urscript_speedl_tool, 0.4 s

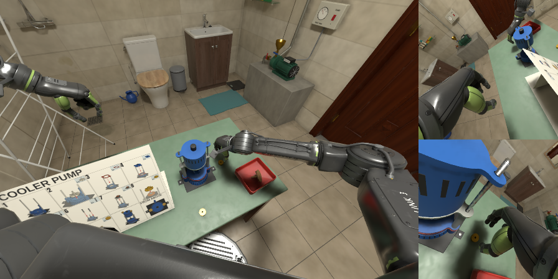R 59 566 383, 0 100 0, -41 0 91, 49, tips 15 15 124, 24 79 125, 7 78 125, -10 41 65, -21 39 59. L -399 321 371, 0 100 0, -82 1 -57, 17, tips 15 -24 124, 15 -70 125, 7 -43 74, -10 -41 67, -21 -39 60. Base. Head 11 50. Camera 658, 0 77 64, 100 0 0

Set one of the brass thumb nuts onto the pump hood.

speedl(in_tool([-0.002, 0.000, 0.106, 0.03, 0.03, -0.01]), a=5) # right
rq_move(126) # right
set_thumb([0.000, 0.000, 0.000]) # right
set_index([0.000, 0.000, 0.000]) # right
set_middle([0.000, 0.000, 0.000]) # right
set_ring([0.000, 0.000, 0.000]) # right
set_little([0.000, 0.000, 0.000]) # right
speedl(in_tool([0.000, 0.000, 0.000, 0.00, 0.00, 0.00]), a=5) # left
rq_move(209) # left
set_thumb([0.000, 0.000, 0.000]) # left
set_index([0.000, 0.000, 0.000]) # left
set_middle([0.000, 0.000, 0.000]) # left
set_ring([0.000, 0.000, 0.000]) # left
set_little([0.000, 0.000, 0.000]) # left
set_base([0.000, 0.000, 0.000])
set_head([0.00, 0.00])
